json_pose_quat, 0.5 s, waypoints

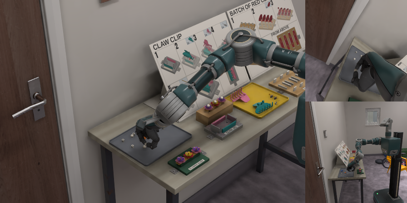R 580 111 52, 2 0 -100, 96 -29 1, 0, tips 17 35 106, 19 56 108, 6 44 69, -10 41 61, -21 40 55. Camera -207 1178 1056, 49 -69 -53, -82 -57 -2
{"arm": {"position": [0.580, 0.111, 0.052], "rotation": [0.003, 0.803, 0.595, 0.008], "gripper": 0.000, "thumb": [0.017, 0.035, 0.106], "index": [0.019, 0.056, 0.108], "middle": [0.006, 0.044, 0.069], "ring": [-0.010, 0.041, 0.061], "little": [-0.021, 0.040, 0.055]}}

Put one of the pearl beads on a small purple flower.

{"arm": {"position": [0.478, 0.090, 0.053], "rotation": [0.003, 0.860, 0.509, 0.009], "gripper": 0.001, "thumb": [0.018, 0.036, 0.105], "index": [0.019, 0.054, 0.106], "middle": [0.006, 0.044, 0.068]}}
